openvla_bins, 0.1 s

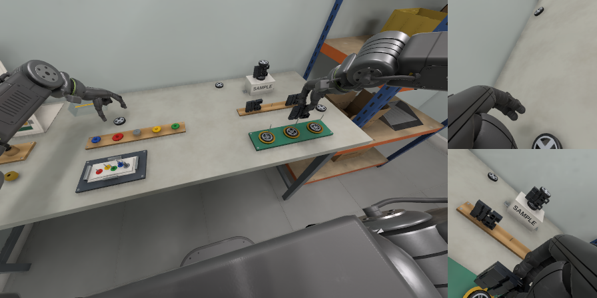R 254 -129 471, 0 61 80, -13 -79 60, 7, tips 13 28 104, 21 46 106, 6 49 105, -9 36 47, -18 35 43. L -423 -143 575, 0 60 80, -45 71 -54, 74, tips 13 4 104, 20 -82 105, 5 -83 105, -8 -34 55, -18 -33 50. Base. Camera 1222, 0 -60 -80

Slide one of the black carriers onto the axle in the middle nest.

128 127 129 127 128 122 0 128 128 128 128 128 128 128 128 128 128 128 128 128 128 128 128 128 128 128 128 128 236 128 128 128 128 128 128 128 128 128 128 128 128 128 128 128 128 128 128
